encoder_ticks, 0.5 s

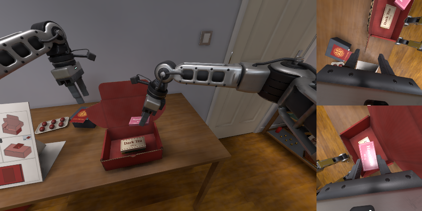R joints 96 34 -95 94 -78 65 -15, 492 -53 181, 10 40 -91, 95 -30 -2, 44. L joints 97 18 -78 44 -88 104 -62, 586 163 261, -5 -11 -99, -100 1 5, 55. Torso joints 381. Base. Head -14 34. Camera 126 -22 492, 80 -20 -56, -25 -97 0
3141,2435,967,3114,1161,2787,1879,44,3157,2248,1157,2548,1047,3234,1338,55,381,0,0,2048,1886,2439

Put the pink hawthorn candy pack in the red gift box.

3023,2372,990,3018,1186,2731,1623,31,3157,2243,1153,2542,1043,3234,1335,55,381,0,0,2048,1887,2439
